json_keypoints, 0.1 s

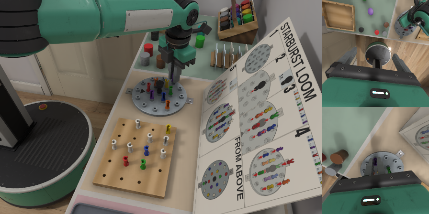R 692 6 837, 1 1 -100, 77 -64 0, 11. L 550 156 1120, 0 0 -100, 0 -100 0, 110. Camera 756 -556 1302, -12 67 -73, 98 22 4
{"right": {"points": [691.4, 4.8, 957.2, 680.0, 15.6, 837.2, 704.1, -4.3, 837.2]}, "left": {"points": [550.1, 155.9, 1239.6, 549.9, 90.8, 1119.7, 549.9, 220.8, 1119.6]}}

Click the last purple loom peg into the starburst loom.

{"right": {"points": [691.4, 4.6, 948.0, 683.8, 11.7, 828.1, 699.2, -1.1, 828.0]}, "left": {"points": [551.0, 155.8, 1239.3, 550.8, 90.8, 1119.2, 550.8, 220.8, 1119.3]}}
